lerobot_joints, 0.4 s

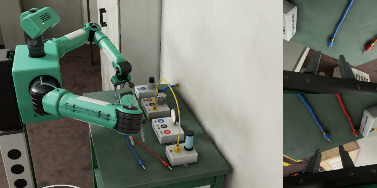R joints 92 43 -110 124 -111 108 -2, 470 -280 102, 11 -57 -81, 98 -5 17, 42. L joints 95 44 -112 116 -101 104 0, 489 301 100, -7 53 -84, -96 -28 -10, 42. Torso joints 666. Base. Camera 151 -1611 1103, 21 85 -48, 97 -25 0
{"right_j1.pos": 91.8, "right_j2.pos": 43.0, "right_j3.pos": -109.8, "right_j4.pos": 124.0, "right_j5.pos": -111.0, "right_j6.pos": 107.8, "right_j7.pos": -2.1, "right_grip.pos": 39, "left_j1.pos": 94.8, "left_j2.pos": 44.3, "left_j3.pos": -111.8, "left_j4.pos": 115.7, "left_j5.pos": -101.4, "left_j6.pos": 103.8, "left_j7.pos": -0.3, "left_grip.pos": 39, "t1.pos": 666.0, "forward.pos": 0.0, "left.pos": 0.0, "turn_left.pos": 0.0}

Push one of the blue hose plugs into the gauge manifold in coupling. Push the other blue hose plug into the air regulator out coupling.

{"right_j1.pos": 97.0, "right_j2.pos": 38.2, "right_j3.pos": -120.1, "right_j4.pos": 122.3, "right_j5.pos": -108.4, "right_j6.pos": 104.5, "right_j7.pos": -9.7, "right_grip.pos": 39, "left_j1.pos": 95.6, "left_j2.pos": 41.5, "left_j3.pos": -117.7, "left_j4.pos": 113.8, "left_j5.pos": -101.7, "left_j6.pos": 105.5, "left_j7.pos": -6.5, "left_grip.pos": 39, "t1.pos": 668.1, "forward.pos": -0.2, "left.pos": 0.1, "turn_left.pos": 0.0}
